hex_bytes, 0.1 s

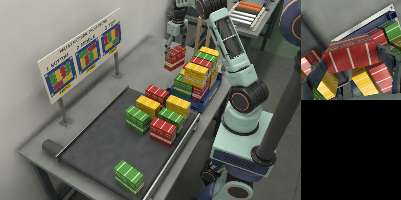R 138 848 1272, 0 100 0, 72 1 70, 114. Base. Camera 1065, 0 69 73, 100 0 0

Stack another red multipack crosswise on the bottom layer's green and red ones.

7F89638238007FF752471800800800
